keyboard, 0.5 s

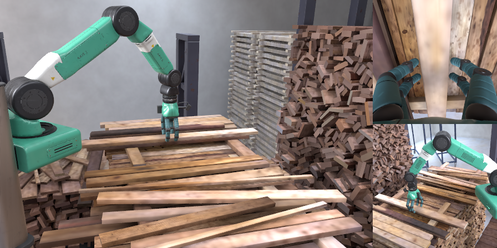R -64 470 1302, 0 100 2, 25 2 -97, 63, tips 18 -40 146, 18 40 146, -18 39 146, -18 -39 146. Camera 542, 0 31 95, 100 -2 0

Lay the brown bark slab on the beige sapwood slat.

> a16 r50 w43 x11 thumb 0 3 0 index 0 -4 0 middle 0 -3 0 ring 0 3 0
